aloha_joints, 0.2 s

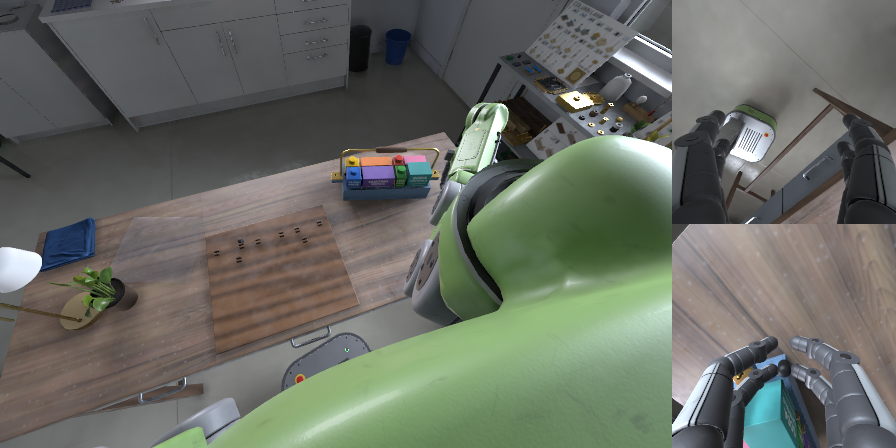R joints 56 21 46 28 140 119 -51, 377 -644 101, -1 1 -100, -70 71 1, 12, tips 18 -14 147, 18 14 146, -18 15 146, -18 -15 147. L joints 93 -17 67 61 123 144 -123, 63 596 125, 0 0 -100, 89 45 0, 126, tips 18 74 147, 18 -74 147, -18 -74 147, -18 74 147. Torso joints 817. Base. Head -30 60. Camera 89 -35 787, 43 -25 -87, -50 -87 0
[1.615, -0.300, 1.166, 1.069, 2.149, 2.513, -2.143, 1.00, 0.018, 0.074, 0.147, 0.018, -0.074, 0.147, -0.018, -0.074, 0.147, -0.018, 0.074, 0.147, 0.983, 0.374, 0.811, 0.492, 2.435, 2.078, -0.891, 0.10, 0.018, -0.014, 0.147, 0.018, 0.014, 0.146, -0.018, 0.015, 0.146, -0.018, -0.015, 0.147, 0.817, 0.000, 0.000, 0.000, -0.523, 1.047]

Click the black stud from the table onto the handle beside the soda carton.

[1.615, -0.300, 1.161, 1.073, 2.152, 2.509, -2.139, 1.00, 0.018, 0.074, 0.147, 0.018, -0.074, 0.147, -0.018, -0.074, 0.147, -0.018, 0.074, 0.147, 0.951, 0.595, 0.654, 0.382, 2.483, 1.999, -0.685, 0.10, 0.018, -0.014, 0.147, 0.018, 0.014, 0.147, -0.018, 0.012, 0.145, -0.018, -0.011, 0.146, 0.818, 0.000, 0.000, 0.000, -0.523, 1.046]
